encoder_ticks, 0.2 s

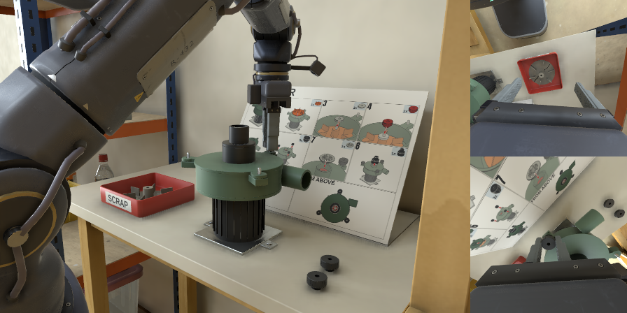R joints -5 45 23 66 -35 81 -112, 567 -107 163, 0 0 -100, -61 -79 0, 26. L joints -17 12 -6 99 -19 74 3, 417 206 211, 0 0 -100, 24 97 0, 110. Torso joints 452. Base. Camera -8 -564 304, 70 68 -23, 69 -72 0
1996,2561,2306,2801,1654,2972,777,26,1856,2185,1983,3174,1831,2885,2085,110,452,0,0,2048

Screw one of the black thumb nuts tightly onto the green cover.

1965,2552,2241,2801,1696,2957,1076,0,1856,2186,1983,3173,1831,2886,2085,110,452,0,0,2048
